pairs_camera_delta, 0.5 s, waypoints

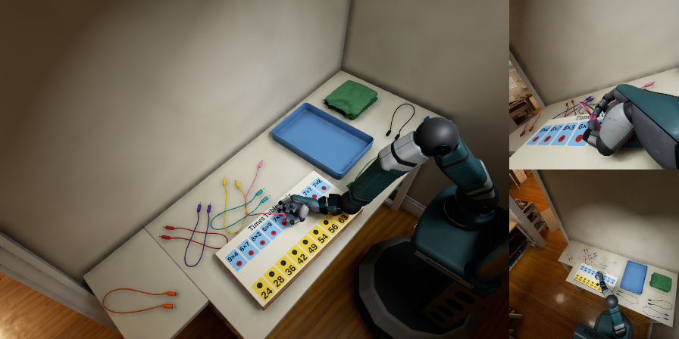R 96 172 1138, -73 69 3, -61 -67 43, 1, tips 19 36 106, 19 59 107, 6 45 62. Base. Camera 1098, -8 -61 -79

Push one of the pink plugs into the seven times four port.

position x=+1 y=+5 z=+6 rotation rx=-0.3 ry=-0.1 rz=+0.0 grip=-1 thumb thumb_x=+1 thumb_y=+11 thumb_z=-6 index index_x=+1 index_y=-9 index_z=-4 middle middle_x=+0 middle_y=+0 middle_z=+0
